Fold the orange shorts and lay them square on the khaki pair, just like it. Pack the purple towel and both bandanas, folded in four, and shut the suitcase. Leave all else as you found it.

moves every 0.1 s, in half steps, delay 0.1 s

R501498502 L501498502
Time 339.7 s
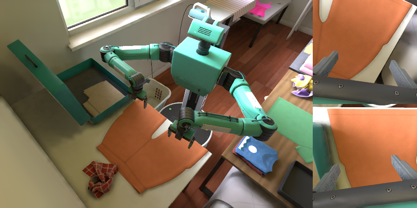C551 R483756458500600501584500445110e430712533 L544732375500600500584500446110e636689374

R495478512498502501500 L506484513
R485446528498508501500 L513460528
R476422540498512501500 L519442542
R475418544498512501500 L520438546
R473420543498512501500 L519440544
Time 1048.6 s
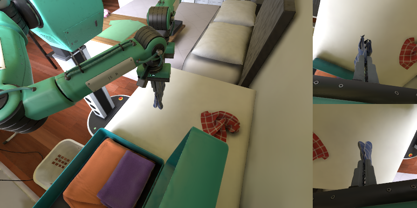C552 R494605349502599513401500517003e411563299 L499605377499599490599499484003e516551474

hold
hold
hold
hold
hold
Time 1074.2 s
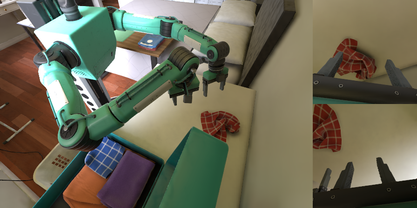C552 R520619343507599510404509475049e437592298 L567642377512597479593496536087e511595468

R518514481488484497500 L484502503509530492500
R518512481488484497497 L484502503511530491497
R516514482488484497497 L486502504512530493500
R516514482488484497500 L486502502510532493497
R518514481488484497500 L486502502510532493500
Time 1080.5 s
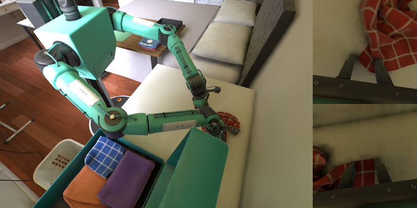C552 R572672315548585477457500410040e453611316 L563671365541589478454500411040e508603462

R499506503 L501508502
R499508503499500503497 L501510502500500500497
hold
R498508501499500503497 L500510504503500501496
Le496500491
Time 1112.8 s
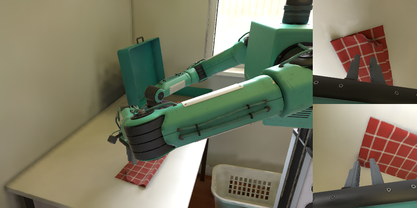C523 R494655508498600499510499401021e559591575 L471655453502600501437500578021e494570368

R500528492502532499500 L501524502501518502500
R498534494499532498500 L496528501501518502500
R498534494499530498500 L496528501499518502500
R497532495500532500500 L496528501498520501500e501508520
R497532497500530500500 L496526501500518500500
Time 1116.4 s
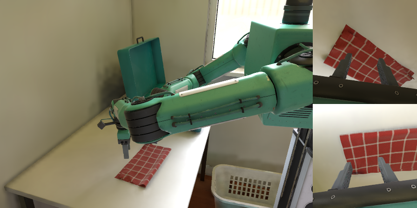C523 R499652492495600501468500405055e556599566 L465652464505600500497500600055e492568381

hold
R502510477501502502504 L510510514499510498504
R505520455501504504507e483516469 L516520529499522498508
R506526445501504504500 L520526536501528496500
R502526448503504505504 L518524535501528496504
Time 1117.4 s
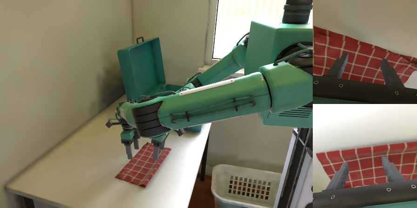C523 R500661474490599504463500407070e551607552 L471661477509600497530500595070e495573397

R503524487 L505524505
R501524498 L501526498
R501524498501500502500 L501524498
R502526499 L502524499
R502524499 L502522499
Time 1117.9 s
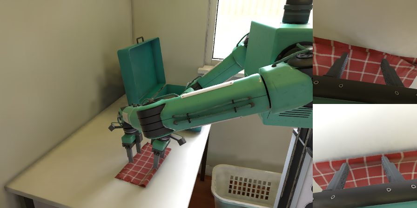C523 R500669470489599505463500407070e552610548 L472668479510599496537500593070e498578402

R502514499 L502514499
hold
hold
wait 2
R499502498 L501504498
R499504498500500500497 L501506498500500500497
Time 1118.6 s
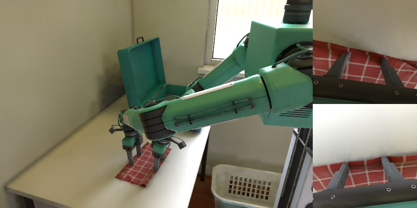C523 R500672470489599505463500407070e553611548 L472671480510599496537500593070e499580403

hold
R502504499500500500497 L501506498500500500497
hold
R502504499500500500497 L501506498500500500497
hold
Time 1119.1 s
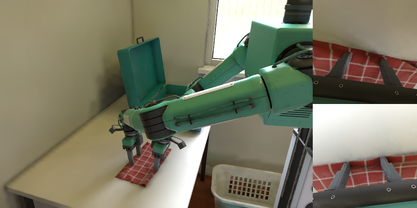C523 R500672470489599505463500407062e553611547 L472671480509599496537500593062e499580403

R502504499500500500497 L501506498499500498497
hold
R500504500500500500497 L503506495500500500497
hold
R502504499500500500497 L501506496500498500497
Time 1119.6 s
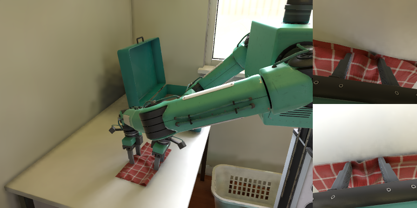C523 R500672470489599505463500407057e553611547 L472671480509599496538500593056e499580403

Re494498502
R502504499500500500497 L503506497499500498497
hold
R500504500500500500497 L501506498500500500497
hold
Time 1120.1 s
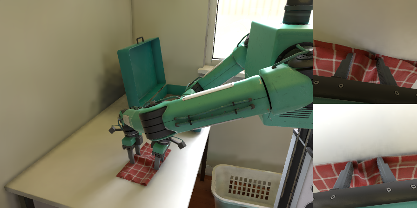C523 R500672470489599505463500407048e552611548 L472671480510599496537500593048e499580403

R502504499500500500497 L503506497500500500497
hold
R502504499500500500497 L501506496500500500497
hold
R500504500500502500497 L501506496499500498497
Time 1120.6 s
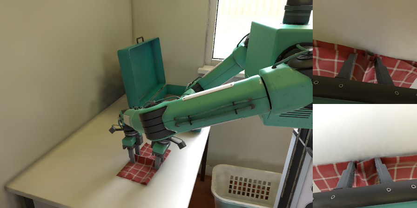C523 R500672470489599505463500407043e552611548 L472671480509600496537500593043e499580403

hold
R502504499500500500497 L503506497500498500497
hold
R501504498500500500497 L501506496500500500497
hold
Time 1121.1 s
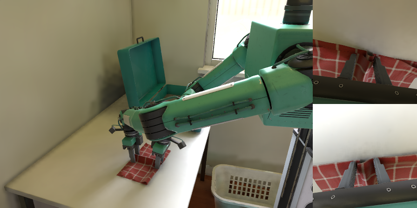C523 R500672470489599505463500407035e552611548 L472671480509599496537500593034e499580403

R500504500500500500497 L501506498499500498497
hold
R500504500500500500497 L503506497500500500497
hold
R502504499500500500497 L501506496500500500497
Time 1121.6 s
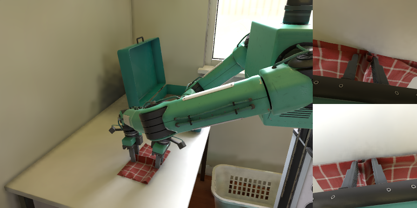C523 R500672470489599505462500407029e552611548 L472671480509599496537500593029e499580403

hold
R502504499500500500497 L503506495500500500497
hold
R500504500500500500497 L501506498499500498497
hold
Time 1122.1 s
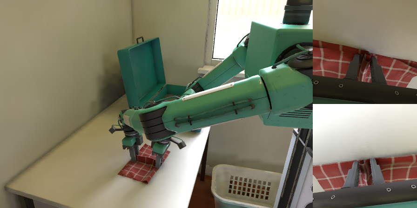C523 R500672470489599505462500407021e552611548 L472671480509600496537500593021e499580403

R502504499500500500497 L503506497500500500497
hold
L501506498500498500497
hold
hold
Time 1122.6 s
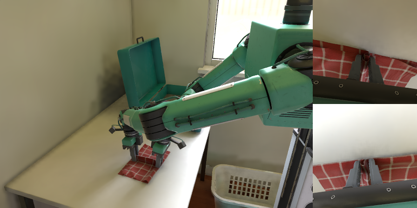C523 R500672470489599504463500407018e552611548 L472671480509599496537500593016e499580403

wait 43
R500504500500500500497 L503506495500500500497
hold
R502504499500500500497 L501506496500500500497
L501506496499500498497
R502504499500500500497 L501506496499500498497
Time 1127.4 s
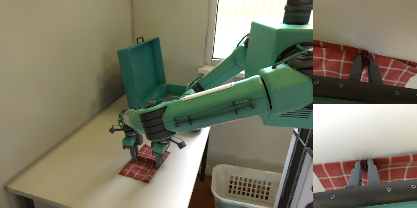C523 R500672470489599504463500407013e552611548 L472671480509600496537500593014e499580403

L501506496500500500497e502498506
R501504498500500500497 L501506496500500500497
L501506496500500500497
R502504499 L501506496500500500497
hold
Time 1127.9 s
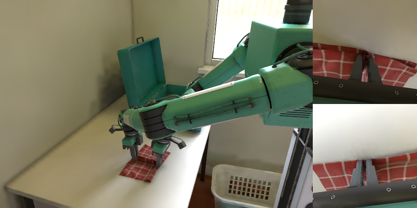C523 R500672470489599504463500407007e552611548 L472671480510599497537500593012e499579403

R502504499500500500497
hold
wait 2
L500504494
hold
L501502496498498501497
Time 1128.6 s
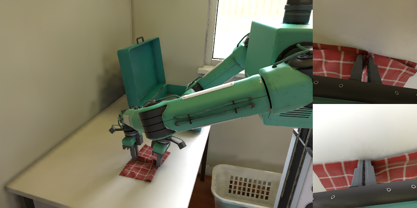C523 R500672470488599504463500407003e552611548 L472671480510599497538499593011e499579403

hold
L501502496500500500497
L501500496
hold
hold
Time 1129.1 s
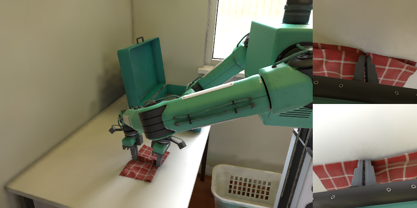C523 R500672470488599504463500407003e552611548 L472671480510599497537499593003e499579402

hold
R502488499 L501484498498500501506
R502472499 L501468498
R499460498500502500500 L499456498
R502458499 L501456498500502500500
R502458499 L502456499
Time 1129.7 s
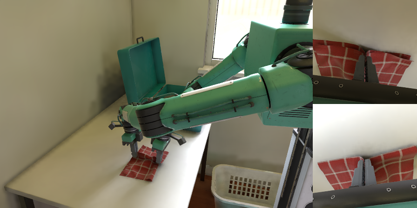C523 R500667470489599504462500407003e552610549 L472666480509599496537500593003e497576401

R502458499 L502458499
R502458499500502500500 L501460498
R502456499e484484502 L501458498500502500500e491474496
R500450500502500499500e480480503 L499450498
R500442500502498499500e480480503 L498440499500498500500
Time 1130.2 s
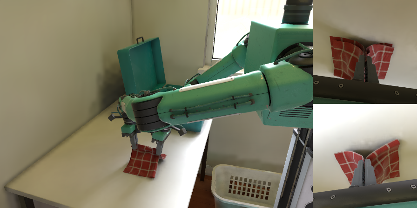C523 R500655471489599505461500408003e549607550 L472654480509599496539500592003e495570398

R500436500499496498500e480480503 L498434499
R501434502e481478505 L498434499500496500500
R501436502500498500500 L499436498
R501440502502498499500 L497440497500496500500
R502462499 L499460498
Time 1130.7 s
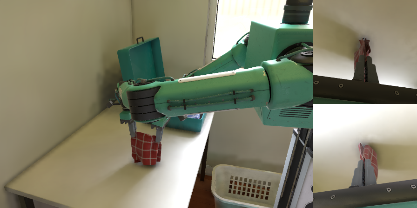C523 R499639471489599504463500407003e545602551 L471638480510599496536500593003e492562396

R499486498500498500500 L499484498
R501498498
hold
hold
hold
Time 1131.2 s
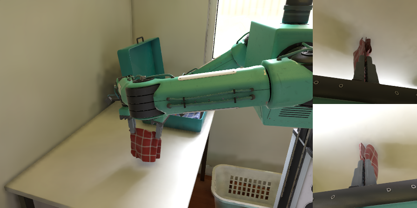C523 R499636471489599504464500407003e543600551 L471634480510599496535500594003e491559395

hold
hold
R502494506500488500500 L498492492500488500500
R501488512500476500500 L495488489500476500500
R500482516500470500500 L492484486500470500500
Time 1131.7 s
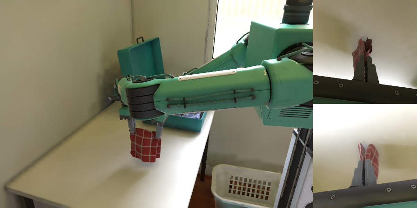C523 R499635472489599504470500405003e543600552 L470634479510599496530500595003e491559394

R500482516500468500500 L494486487500470500500
R498484517500470500500 L492486486500470500500
R498484517501470502500 L492486486500470500500e497494488
R498484515500470500500 L494484485500468500500e496490486
R498486515502468499500 L496484486501468502500e497492482
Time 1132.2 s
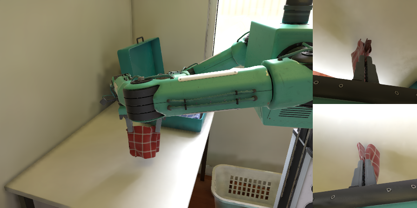C523 R498631477487599500497500400003e544594558 L468630476511599499503500600003e490558390

R494486516502468499500 L496486486501470502500e498496484
R494486516500470500500 L496486486500470500500e498496486
R494486516500470500500 L498486486500470500500
R495486518500470500500 L498486484500468500500
R493486514500470500500 L498486486500468500500
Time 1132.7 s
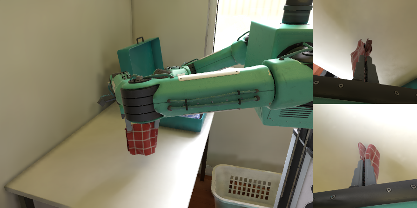C523 R496628481488599497525500403003e544589564 L467627473510599503475500597003e490556384

R492486515500470500500 L500484485500470500500
R490486515502468499500 L500484485500470500500
R490486515502468499500 L503486487500470500500
R490486515499470498500 L503486487498468501500
R490486515499470498500 L503486487498468501500e499490488
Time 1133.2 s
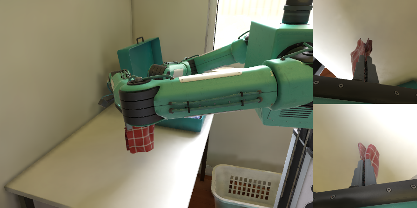C523 R493624486489599494551500414003e545584568 L467624470510599506449500586003e489555379

R487484514500470500500 L503486489501470502500e498486486
R487484512500468500500 L503486489501470502500e500490484
R487486512502468499500 L505486488500468500500
R485486512502470499500 L507486488500468500500
R485486512500470500500 L508486490500470500500
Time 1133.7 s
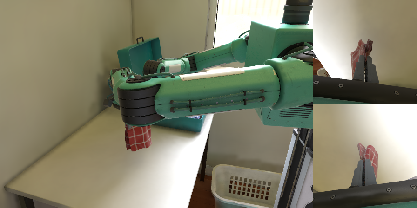C523 R489621489492599491573500432003e545580570 L468620467507599508427500568003e489553375

R485486512500470500500 L506486490498470501500
R484486510500470500500e493480504 L508484492498470501500
R482484509500468500500 L509484494500468500500
R481484507500468500500 L509486494500468500500
R483486507502470499500 L509486494500470500500
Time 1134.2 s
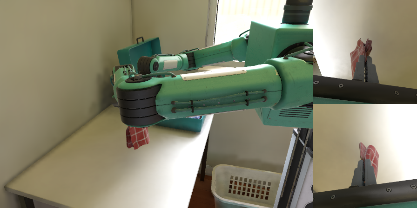C523 R484618492495599488589499455003e543575572 L469617466505599510411500545003e489551371

R483486507502470501500 L509484494500470500500
R483486507501470502500 L511484495500470500500
R481484505500470500500 L511486495500468500500e499492498
R480486503500470500500 L512486499500470500500e499490498
R480486503500468500500 L510486499500470500500e499490502
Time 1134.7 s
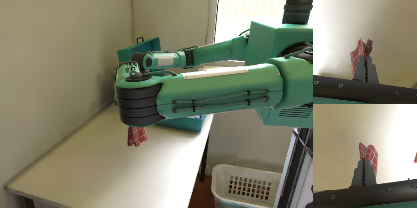C523 R479614494498599488598500481003e541572571 L472614465502599511402500518003e489550368

R482486503500468500500 L512488499500470500500
R480484503500470500500 L512486499500468500500
R482486501502470501500 L510486499500468500500
R481490499502470501500 L511490501500470500500
R481494499500468500500 L511494503500470500500
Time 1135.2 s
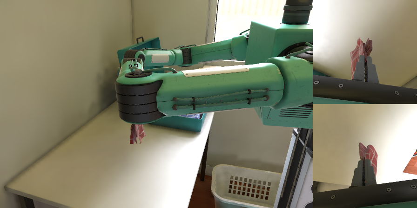C523 R474612495501599488600500507003e537569568 L474611465499599511400500493003e489547368

R481498497500468500500 L512498505500470500500
R481498497500470500500 L510498506500470500500
R481498497500470500500 L512498507500470500500
R483498498501472502500 L512498505500472500500e499496511
R491498498501482502500 L509500502500482500500
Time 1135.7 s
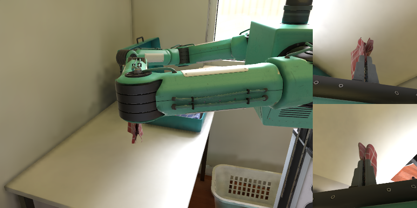C523 R467611495505599488593500537003e533567564 L476610467496599510407500463003e489548369

hold
L502498499500498500500
hold
hold
hold
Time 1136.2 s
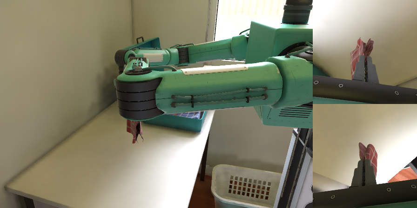C523 R467611495505599489591500542003e532567563 L477611467496599510409500458003e489547370

hold
hold
hold
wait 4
B500500497
B500500490
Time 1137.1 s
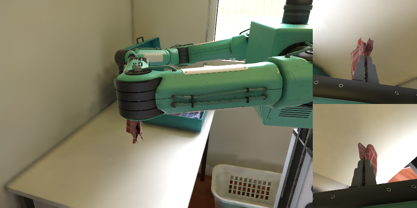C523 R467611495505599489591500542003e532567563 L477611467496599510409500458003e489547370

B500500479
B500500467
B500500456
B500500446
B500500437
